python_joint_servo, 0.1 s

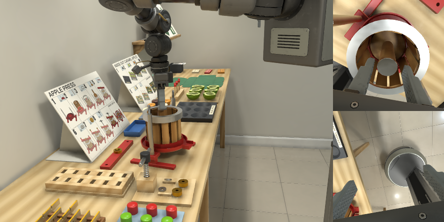R joints 136 35 -115 126 -71 32 -137, 420 -238 444, 0 0 -100, -70 -71 0, 110. L joints 102 48 -122 117 -66 -3 38, 446 340 197, 0 0 -100, 89 -46 0, 46. Torso joints 816. Base. Camera -499 947 511, 80 -53 -29, -56 -82 -5
right.servo_j([2.375, 0.612, -2.006, 2.203, -1.235, 0.552, -2.390])
right.gripper.move(0.110)
left.servo_j([1.773, 0.845, -2.127, 2.045, -1.146, -0.061, 0.668])
left.gripper.move(0.046)
torso.move(0.816)
base.move(0.000, 0.000, 0.000)

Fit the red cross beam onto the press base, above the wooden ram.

right.servo_j([2.374, 0.609, -2.006, 2.201, -1.234, 0.551, -2.390])
left.servo_j([1.857, 0.878, -2.102, 2.034, -1.213, 0.028, 0.746])
